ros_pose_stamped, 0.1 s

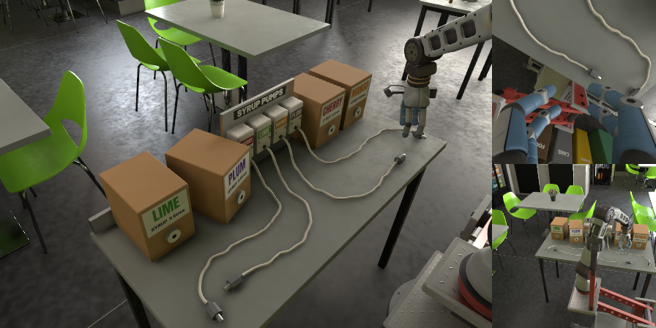R 12 -391 196, -7 10 -99, -83 -55 0, 48, tips 18 -35 146, 18 30 146, -18 30 146, -18 -30 146. Camera 1042 -80 836, -54 -55 -64, -71 71 -1
pose: {position: {x: 0.0118, y: -0.3914, z: 0.1963}, orientation: {x: -0.879, y: 0.473, z: 0.054, w: 0.029}}
gripper: {position: 0.0482}
thumb: {thumb_x: 0.0184, thumb_y: -0.0347, thumb_z: 0.1465}
index: {index_x: 0.0184, index_y: 0.0295, index_z: 0.1460}
middle: {middle_x: -0.0184, middle_y: 0.0295, middle_z: 0.1460}
ring: {ring_x: -0.0184, ring_y: -0.0295, ring_z: 0.1460}

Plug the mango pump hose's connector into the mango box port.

pose: {position: {x: -0.0029, y: -0.3959, z: 0.1584}, orientation: {x: -0.947, y: 0.313, z: 0.067, w: 0.022}}
gripper: {position: 0.0565}
thumb: {thumb_x: 0.0184, thumb_y: -0.0371, thumb_z: 0.1470}
index: {index_x: 0.0184, index_y: 0.0368, index_z: 0.1469}
middle: {middle_x: -0.0184, middle_y: 0.0368, middle_z: 0.1469}
ring: {ring_x: -0.0184, ring_y: -0.0368, ring_z: 0.1469}
